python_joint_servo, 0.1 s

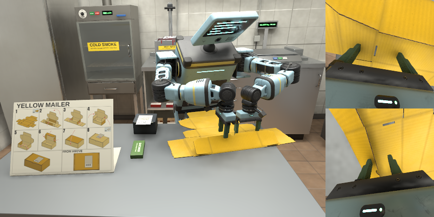R joints 114 20 -82 82 -92 96 -28, 546 -78 60, -10 1 -99, -100 0 10, 45. L joints 121 23 -100 97 -92 80 -106, 502 72 15, 1 0 -100, -1 -100 0, 104. Torso joints 349. Base. Camera 1451 -528 583, -91 16 -37, 19 98 -4
right.servo_j([1.996, 0.346, -1.436, 1.432, -1.598, 1.683, -0.491])
right.gripper.move(0.045)
left.servo_j([2.112, 0.403, -1.741, 1.701, -1.603, 1.398, -1.849])
left.gripper.move(0.104)
torso.move(0.349)
base.move(0.000, 0.000, 0.000)

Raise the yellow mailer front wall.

right.servo_j([1.973, 0.364, -1.458, 1.474, -1.626, 1.666, -0.468])
right.gripper.move(0.044)
left.servo_j([2.095, 0.404, -1.751, 1.694, -1.617, 1.378, -1.847])
torso.move(0.348)
